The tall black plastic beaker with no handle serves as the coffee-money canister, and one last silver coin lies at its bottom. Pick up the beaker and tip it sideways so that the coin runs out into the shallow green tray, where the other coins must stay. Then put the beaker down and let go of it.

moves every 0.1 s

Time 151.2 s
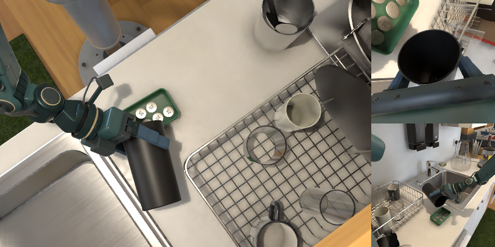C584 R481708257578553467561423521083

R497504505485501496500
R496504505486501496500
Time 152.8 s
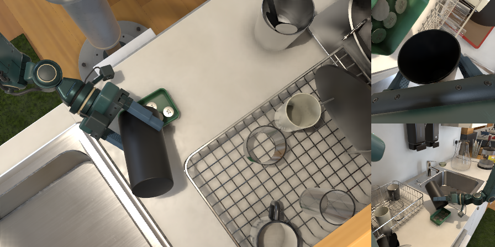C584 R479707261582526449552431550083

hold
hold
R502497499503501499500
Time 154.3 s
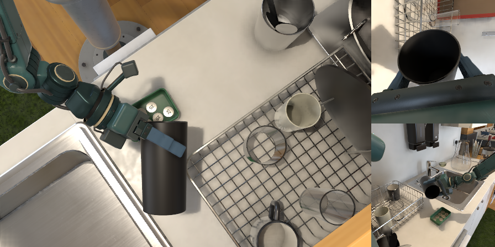C584 R492689255579544457541410483083

R516478493519506495500
R516479493520506494500
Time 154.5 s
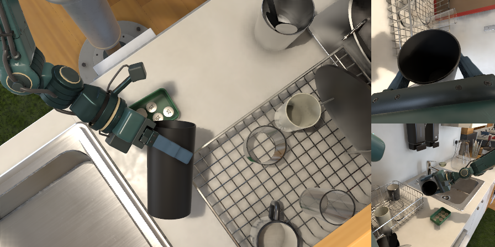C584 R495685254578547459537412470083

R516480494519506494500
R516480494519506494500
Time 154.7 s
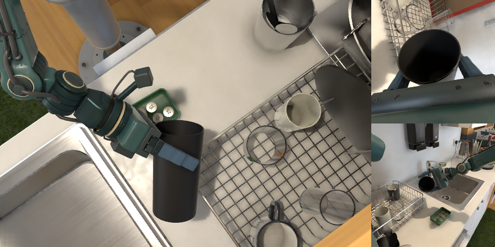C584 R498681253579549463532416457083

R516482493519506495500
R516483492519506494500
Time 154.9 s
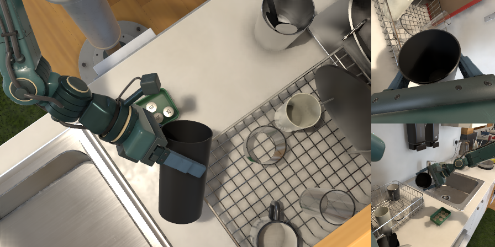C584 R501677252579551466528421445083

R516485493519506494500
R516486494519506494500
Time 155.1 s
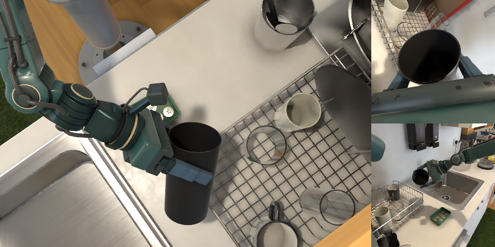C584 R504674250580552470522428434083

R516489494519506495500
R516491493520506495500
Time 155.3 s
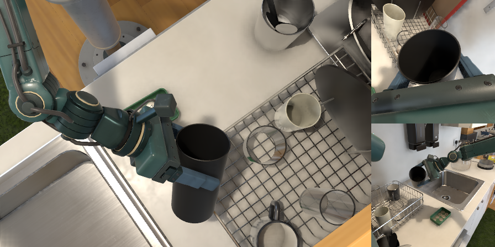C584 R507672249580554473517437424083

R516494494520506494500
R515496495519506494500
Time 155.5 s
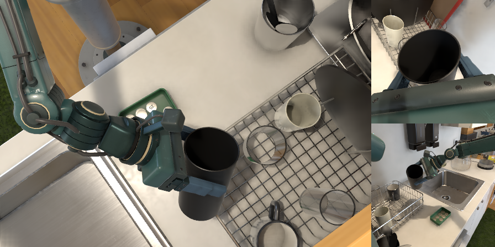C584 R511670247581554479510450414083

R514498495519506494500
R513499494519506495500
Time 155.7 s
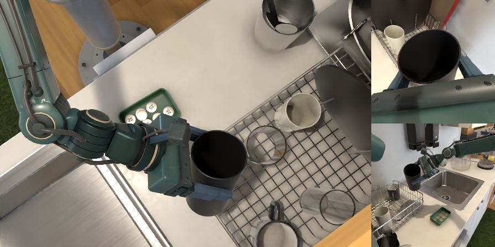C584 R513670247582554481506459409083

R513502494520506495500
R512503495519506495500
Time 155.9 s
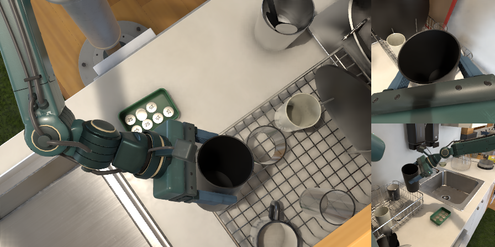C584 R516670246583553485502471404083

R511506496519506494500
R510511497517506495500
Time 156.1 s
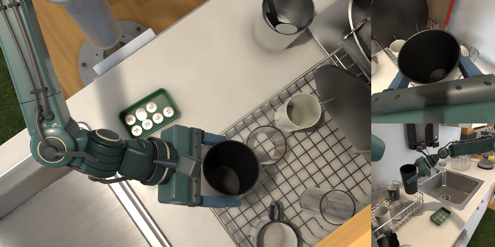C584 R518671245585552489497484401083

R508520497515505496500
R505532498510503497500
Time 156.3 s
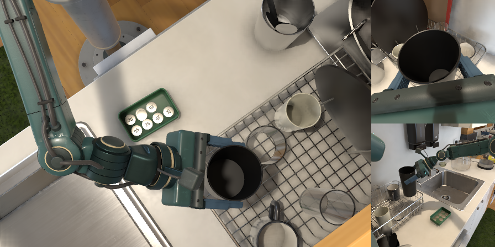C584 R520674244586551491493495400083

R502544499
R500550499502501499500
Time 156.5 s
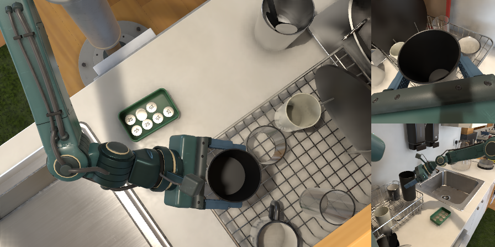C584 R521683244586550492492499400083

R500547500
R500538500
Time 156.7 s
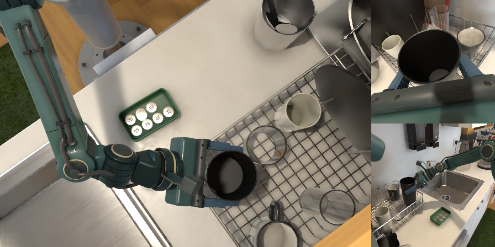C584 R521692244587549492491500400083

R500528500
R500517500
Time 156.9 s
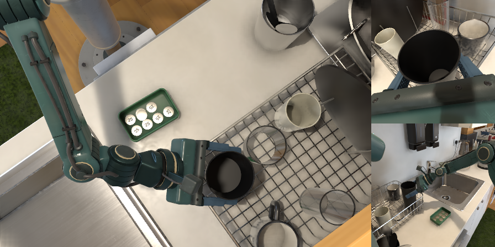C584 R521698244587549492491500400083

R500510500
R500504501
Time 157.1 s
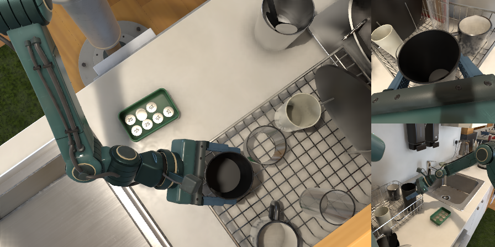C584 R521700244587549492491500400083

hold
hold
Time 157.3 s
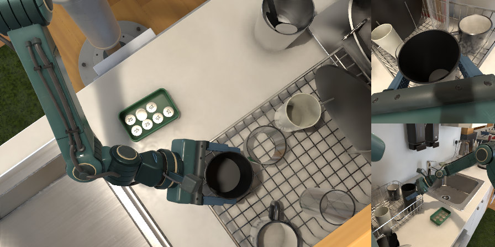C584 R521701244587550492491500400083

hold
R500501500500500501526
hold
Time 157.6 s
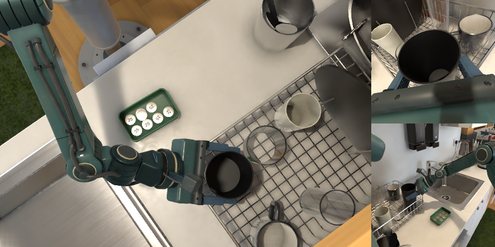C584 R521701244586550492491500400083

hold
hold
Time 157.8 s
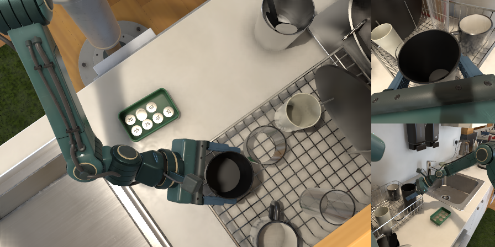C584 R521701244586550492491500400089

hold
hold
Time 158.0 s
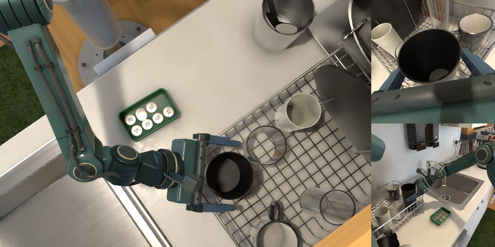C584 R521701244586550492491500400109

hold
R500499500
R496497500
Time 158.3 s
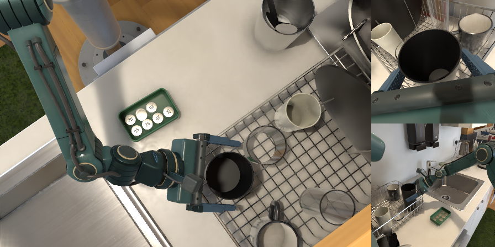C584 R521701244586550492491500400109

R489493501
R479487502
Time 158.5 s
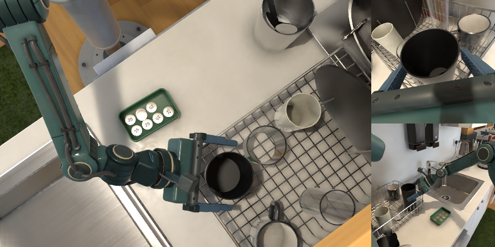C584 R518699244586550492491500400109

R470481503
R464475503
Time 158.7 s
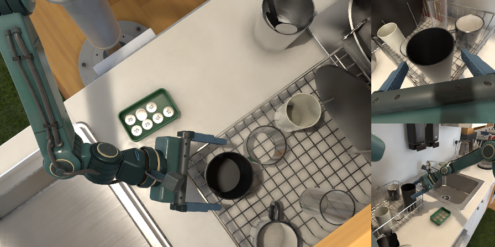C584 R512695245586550492491500400109

R461470503
R463467503
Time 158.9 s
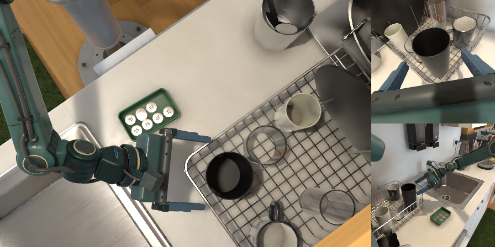C584 R504689245586550492491500400109

R467466503
R474468503
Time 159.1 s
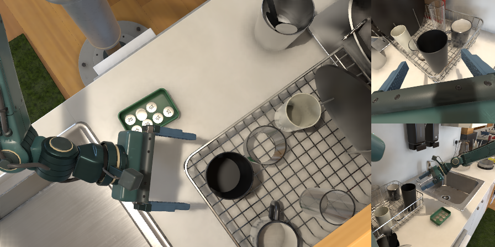C584 R498682246586550492491500400109

R481474501
R489483501
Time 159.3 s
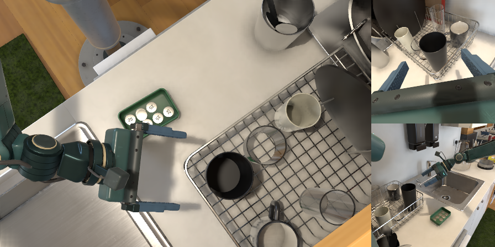C584 R494678246586550492491500400109

R495492500
hold
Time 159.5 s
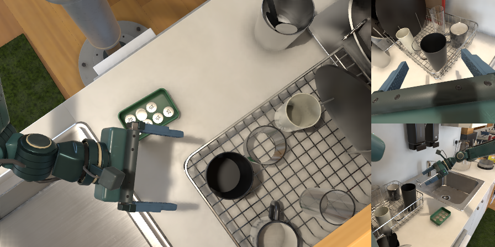C584 R494676246586550492491500400109

hold
hold
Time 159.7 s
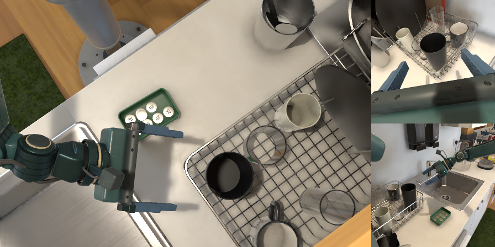C584 R494676246586550492491500400109

hold
hold
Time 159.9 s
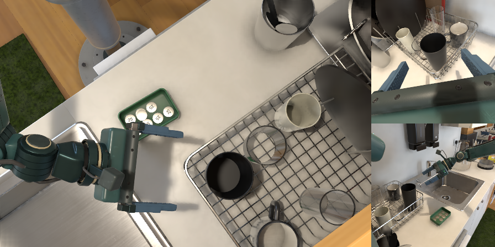C584 R494676246586550492491500400109

hold
hold
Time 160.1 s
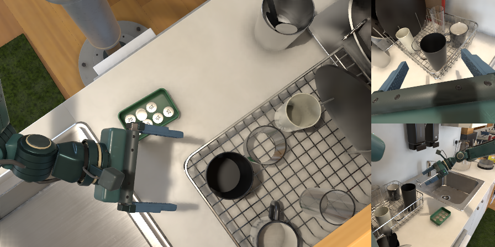C584 R494676246586550492491500400109

hold
hold
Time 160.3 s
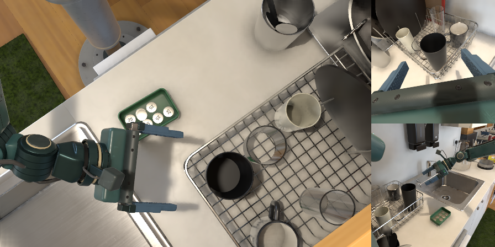C584 R494676246586550492491500400109

done
